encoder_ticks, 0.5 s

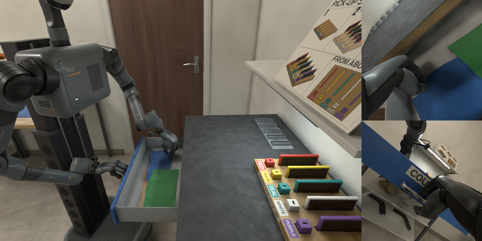R joints -27 27 -64 82 -122 -55 134, 203 8 694, 62 18 -77, 74 22 64, 24, tips 17 27 123, 25 67 125, 6 67 124, -14 67 121. L joints -14 48 -46 117 -8 -62 77, 359 224 715, -14 -4 -99, -95 -28 15, 4, tips 17 -33 124, 24 -52 125, 6 -56 125, -14 -58 121. Torso joints 690. Base. Camera 753 -622 1379, -31 84 -45, 94 33 -5
1746,2360,1316,2979,659,1424,3577,24,17,27,123,25,67,125,6,67,124,-14,67,121,1887,2595,1529,3382,1955,1338,2928,4,17,-33,124,24,-52,125,6,-56,125,-14,-58,121,690,0,0,2048

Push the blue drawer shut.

1746,2360,1316,2979,659,1424,3577,23,17,27,123,25,67,125,6,67,124,-14,67,121,1888,2589,1526,3367,1950,1347,2930,0,18,-44,122,24,-49,123,6,-50,124,-13,-52,121,690,0,0,2048
